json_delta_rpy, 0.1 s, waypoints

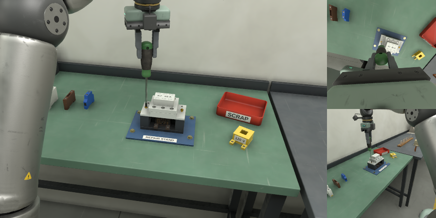R 577 -126 238, 0 0 -100, 36 -93 0, 31. Camera -161 -262 535, 84 9 -54, 14 -99 4

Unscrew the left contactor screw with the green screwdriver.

{"arm": {"position": {"x": 0.7, "y": 0.7, "z": -3.0}, "rotation": {"roll": 0.0, "pitch": 0.1, "yaw": 54.7}, "grip": 0.20}}
